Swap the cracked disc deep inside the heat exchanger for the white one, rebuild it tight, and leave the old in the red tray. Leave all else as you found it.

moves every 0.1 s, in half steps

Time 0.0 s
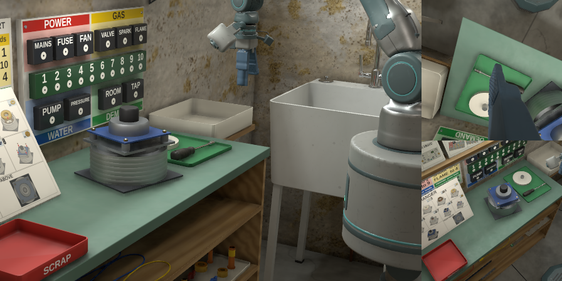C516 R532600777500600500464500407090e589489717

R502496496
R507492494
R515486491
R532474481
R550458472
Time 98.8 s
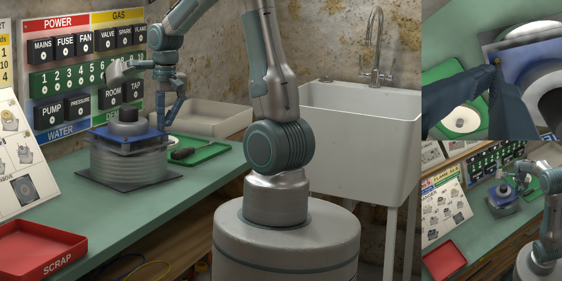C516 R476623719500600500404500471000e527508657

R496498485
R500498480
R510498463
R518498449
R518498455
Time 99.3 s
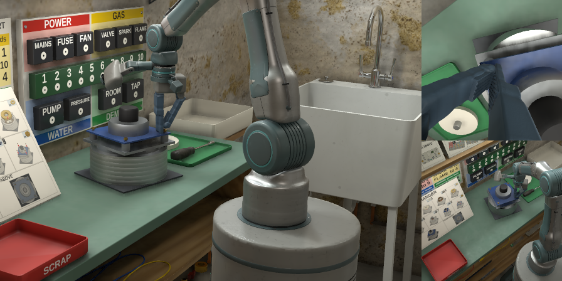C516 R476623713500600500404500471000e529507653

R515498472
R515498487
R517498497
R522498505
R524498511
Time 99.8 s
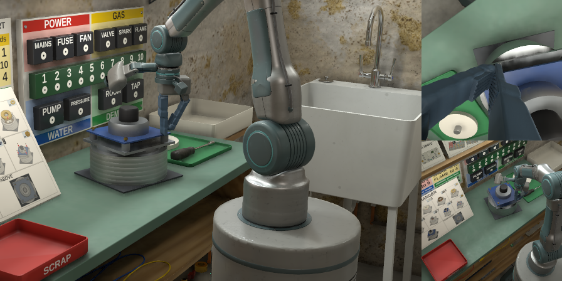C516 R479623709500600500404500470000e531506650

R525496518
R525498528
R511498540
R494498543
R477496531
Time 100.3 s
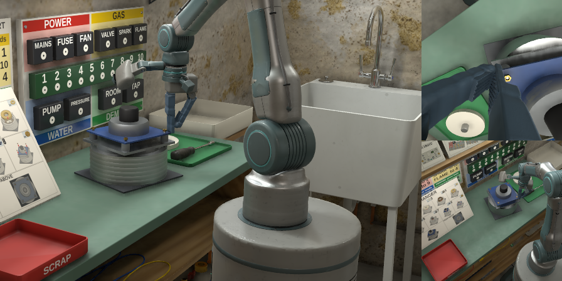C516 R482623717500600500404500471000e530507654

R471498516
R471498500
R476498496
R478498490
R483498488
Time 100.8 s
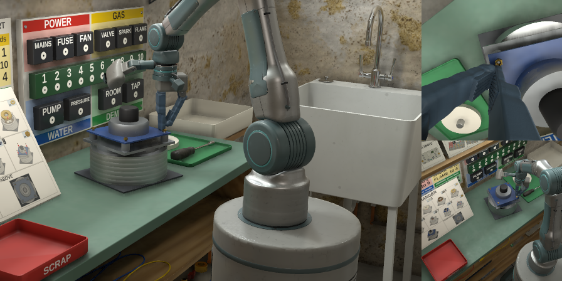C516 R476623719500600500404500471000e527508657

R495498487
R502498481
R510498463
R519498447
R518498455
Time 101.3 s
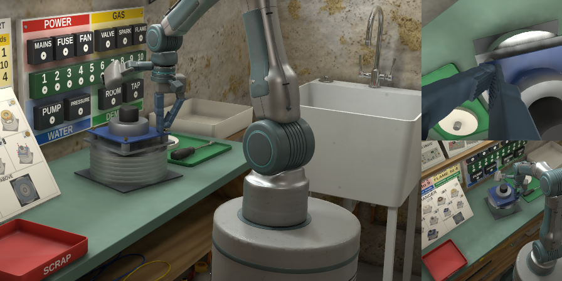C516 R476623713500600500404500471000e529507653

R511498474
R510498491
R516498498
R520498504
R522496510
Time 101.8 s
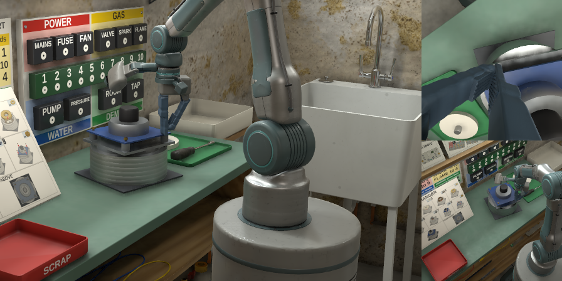C516 R479623710500600500404500471000e531506650

R525496518
R524498526
R510498537
R495498541
R479498532
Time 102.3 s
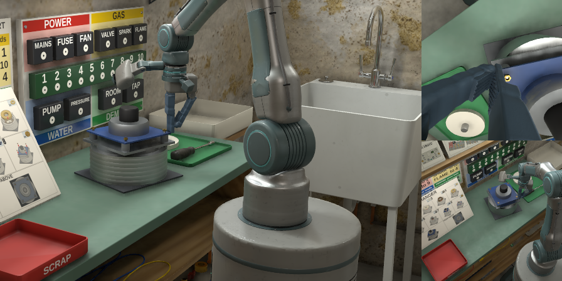C516 R483623716500600500404500471000e530507654

R471498516
R470496500
R475496493
R478498490
R488498488
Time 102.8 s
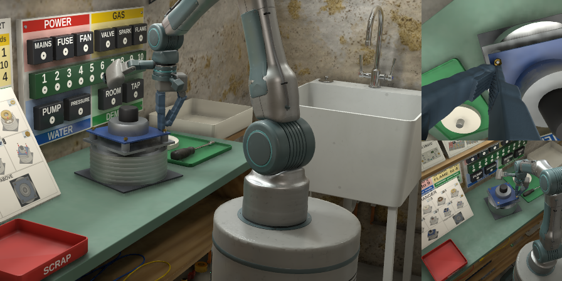C516 R476623719500600500404500471000e527508657

R495498487
R502498481
R511498465
R517498453
R515498456
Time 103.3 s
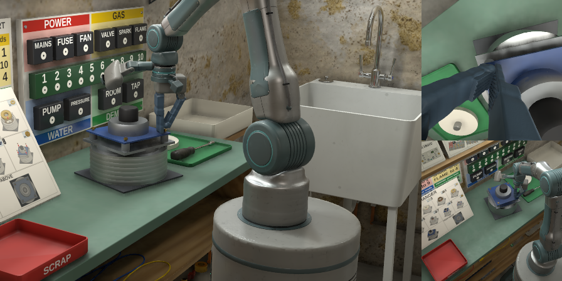C516 R476623713500600500404500471000e529507653

R511498474
R510498491
R516498498
R520496504
R522496510
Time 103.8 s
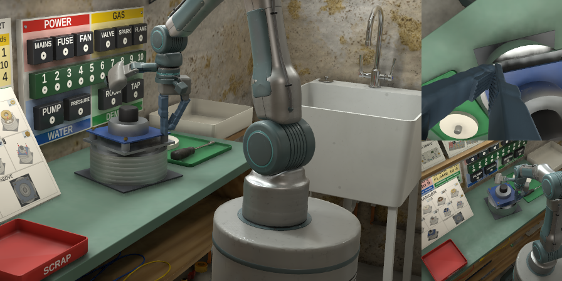C516 R479623710500600500404500471000e531506650

R525498518
R524498526
R511498535
R495498541
R478498534
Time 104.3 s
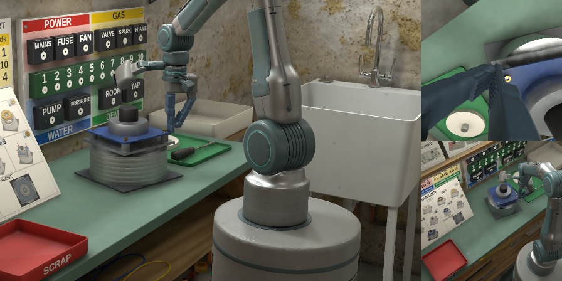C516 R482623717500600500404500471000e530507654

R470498517
R470496500
R475498493
R483498490
R488498488
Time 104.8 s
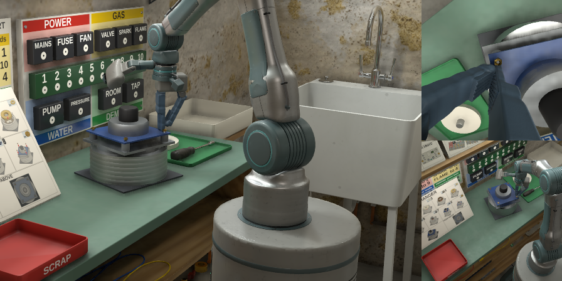C516 R476623719500600500404500471000e527508657

R495498487
R502498481
R511498465
R517498453
R515498456
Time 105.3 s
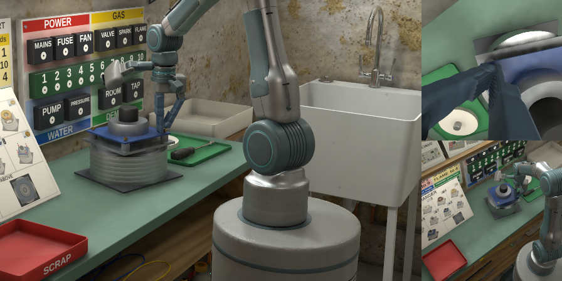C516 R476623713500600500404500471000e529507653

R511498474
R511498490
R515498496
R514496502
R510496502
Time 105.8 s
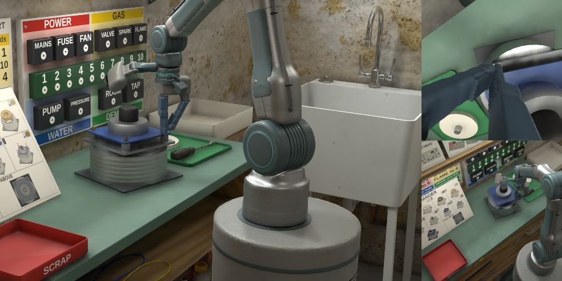C516 R479623710500600500404500471000e531506650

R510496498
R510496491
R509496491
hold
hold
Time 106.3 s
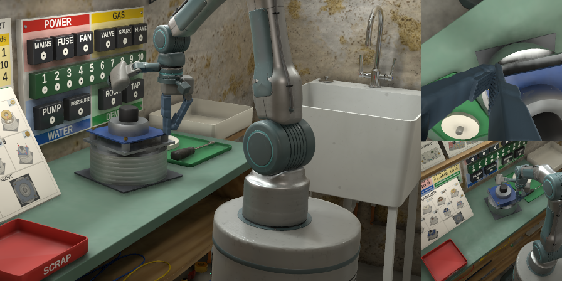C516 R481623709500600500404500471000e532505649

R501488498
R503474497
R503452497
R503436493500496500540
R508430466500480500540
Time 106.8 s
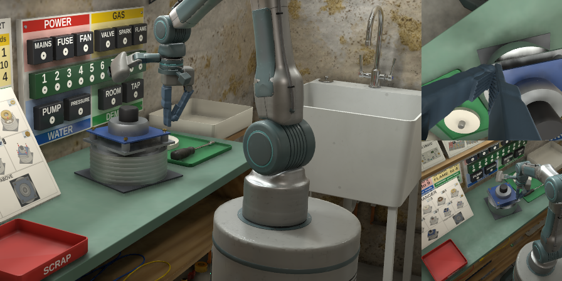C516 R481615708500600500405500470000e535504645

R506434442500462500540
R473446442500450500540
R430456465500450500530
R398472492498458499500
R392484507498468499500
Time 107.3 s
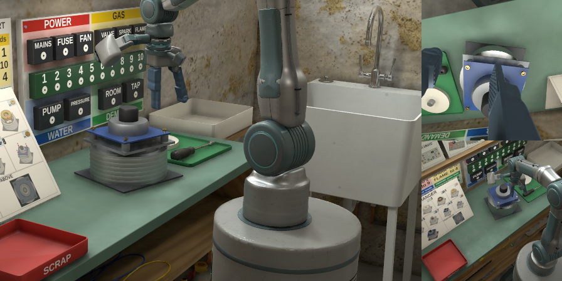C516 R473603699500600501420501440070e537504641

R404494514498476499500
R422500513499482502500
R453508508499488502500
R477514503
R494512499
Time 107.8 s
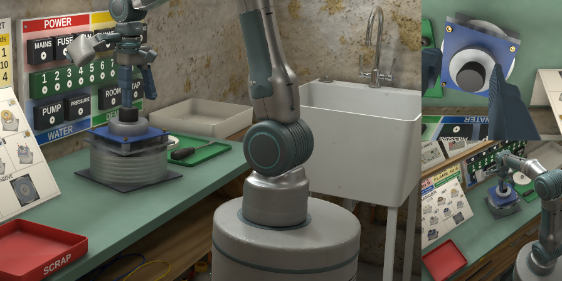C516 R453603702501600500432500427070e524507649

R498504499501500503500
hold
hold
R496502505
R486510511
